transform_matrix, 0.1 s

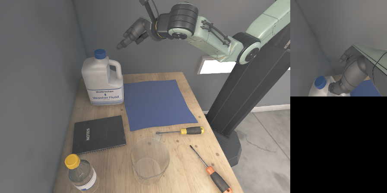R 590 -511 325, 38 -69 -62, -88 -48 0, 51, tips 19 8 149, 20 104 150, 8 52 89, -13 49 79. Camera 999 -117 594, -58 -39 -72, -60 80 5
matrix: 0.296 -0.875 0.382 0.590 -0.542 -0.483 -0.687 -0.511 0.786 -0.004 -0.618 0.325; gripper: 0.051; thumb: 0.019 0.008 0.149; index: 0.020 0.104 0.150; middle: 0.008 0.052 0.089; ring: -0.013 0.049 0.079

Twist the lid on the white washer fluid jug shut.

matrix: 0.296 -0.878 0.377 0.584 -0.543 -0.480 -0.690 -0.506 0.786 0.000 -0.618 0.328; index: 0.019 0.104 0.150; middle: 0.007 0.052 0.089; ring: -0.014 0.049 0.079
